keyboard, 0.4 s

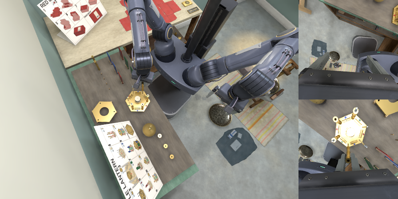R 0 730 356, 0 100 0, -97 0 26, 15. L 363 603 197, 0 100 0, -71 0 71, 110. Base. Camera 908, 5 94 33, 100 -5 0

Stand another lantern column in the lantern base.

R> f49 x15
